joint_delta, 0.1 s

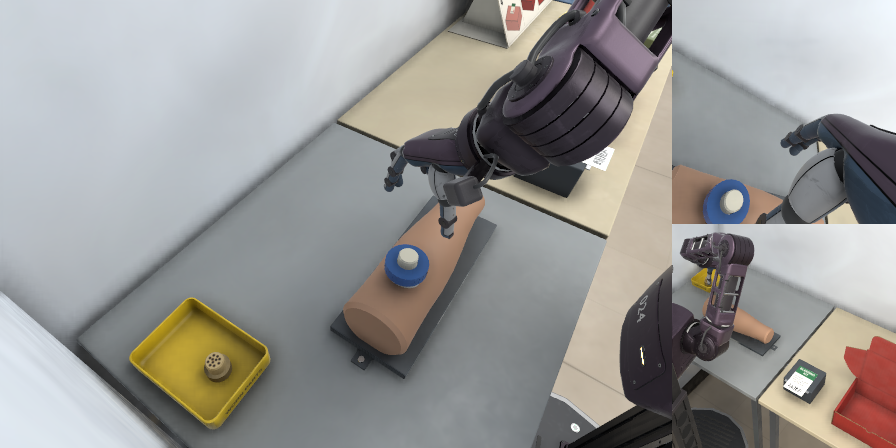R joints 152 9 -119 118 109 -75 121, 393 -1 1024, 0 0 -100, 86 -51 0, 77, tips 12 -6 104, 20 84 106, 6 85 106, -8 34 55, -18 33 50. Torso joints 537. Camera 338 332 1368, 28 -59 -76, -90 -43 0

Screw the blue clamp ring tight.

done
